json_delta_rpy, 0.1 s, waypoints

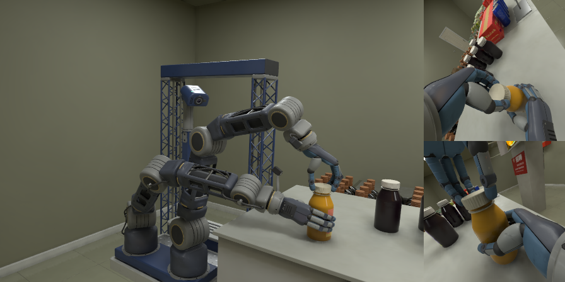R 221 622 1493, -75 57 -33, 60 80 0, 49, tips 13 9 104, 17 69 105, 3 72 105, -10 74 102. L 234 620 1576, 0 0 -100, 54 -84 0, 37, tips 14 -14 104, 18 -62 105, 3 -65 105, -10 -58 102. Camera 1045 847 1794, -80 -59 -13, -59 80 2

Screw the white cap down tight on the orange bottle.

{"right": {"position": {"x": 0.5, "y": -0.4, "z": 0.0}, "rotation": {"roll": 0.0, "pitch": 0.1, "yaw": 0.1}, "grip": 0.44, "thumb": {"thumb_x": 0.8, "thumb_y": 31.0, "thumb_z": -7.0}, "index": {"index_x": -0.5, "index_y": -17.7, "index_z": -2.6}, "middle": {"middle_x": -0.2, "middle_y": -10.8, "middle_z": -1.8}, "ring": {"ring_x": -0.2, "ring_y": -4.7, "ring_z": 0.0}}, "left": {"position": {"x": 1.6, "y": -1.4, "z": -0.9}, "rotation": {"roll": 0.0, "pitch": -0.1, "yaw": -34.4}, "grip": 0.28, "thumb": {"thumb_x": 0.0, "thumb_y": -28.5, "thumb_z": -8.5}, "index": {"index_x": -0.8, "index_y": 15.0, "index_z": -3.5}, "middle": {"middle_x": 1.1, "middle_y": 10.4, "middle_z": -2.5}, "ring": {"ring_x": 0.5, "ring_y": 2.4, "ring_z": -0.6}}}
